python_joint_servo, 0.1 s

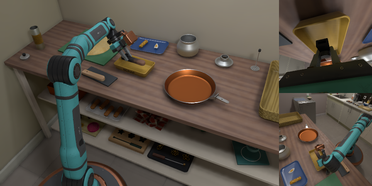R joints -36 13 92 -33 89 113, 684 298 72, 17 -56 -81, 96 29 0, 29. Camera -132 -831 1034, 45 58 -67, 75 -66 -7
arm.servo_j([-0.625, 0.223, 1.598, -0.584, 1.548, 1.980])
arm.gripper.move(0.029)

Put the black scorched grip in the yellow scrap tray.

arm.servo_j([-0.626, 0.226, 1.607, -0.585, 1.540, 1.987])
arm.gripper.move(0.000)
